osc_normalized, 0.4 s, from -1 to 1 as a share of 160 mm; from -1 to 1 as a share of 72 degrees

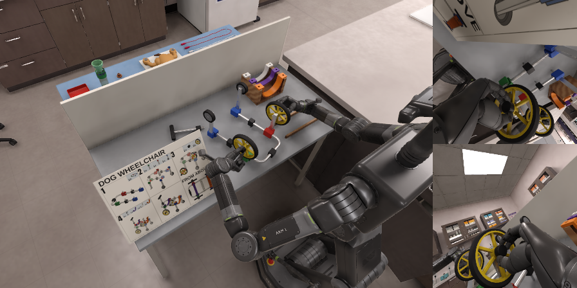R 550 -100 159, -26 97 0, 81 22 54, 20, tips 15 29 124, 24 65 126, 6 63 125, -10 41 64, -22 39 57. L 461 225 162, 26 -96 0, -1 0 100, 21, tips 15 -29 124, 24 -64 126, 6 -65 125, -10 -40 63, -21 -39 57. Base. Camera -42 749 1179, 47 -36 -81, -57 -82 3

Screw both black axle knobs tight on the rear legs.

[0.002, 0.000, -0.002, -0.062, 0.223, 0.002, 0.91, 0.000, 0.000, 0.000, -0.003, -0.012, -0.001, 0.002, -0.008, -0.002, 0.000, 0.000, -0.023, -0.003, 0.001, -0.014, 0.004, -0.002, 0.000, 0.063, -0.238, 0.000, 0.90, -0.005, -0.006, 0.000, -0.006, 0.020, -0.008, 0.002, 0.014, -0.001, 0.001, 0.001, -0.026, -0.004, -0.002, -0.018, 0.000, 0.000, 0.000]
